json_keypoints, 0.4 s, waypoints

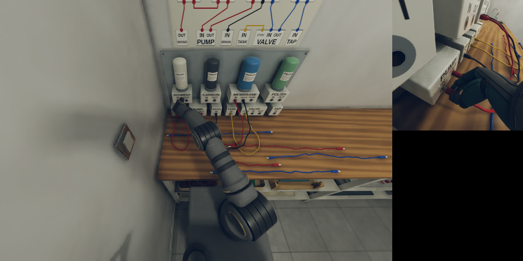R 650 172 885, 50 16 -85, 1 -98 -17, 8, tips 13 30 103, 19 50 105, 5 51 105. Base. Head 0 52. Camera 13 159 1539, 62 0 -79, 0 -100 0
{"arm": {"points": [590.6, 153.6, 986.9, 650.1, 186.2, 886.9, 650.5, 158.8, 882.1], "thumb": [12.5, 30.1, 103.2], "index": [19.5, 49.8, 105.0], "middle": [5.1, 51.2, 105.2]}, "base": [0.0, 0.0, 0.000], "head": [-0.001, 0.909]}

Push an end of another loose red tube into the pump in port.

{"arm": {"points": [596.3, 154.3, 986.0, 656.1, 183.3, 885.6, 656.5, 163.6, 882.1], "thumb": [16.7, 54.0, 91.2], "index": [17.9, 39.7, 101.3], "middle": [4.2, 38.2, 98.2]}, "base": [0.1, -0.1, 0.000]}
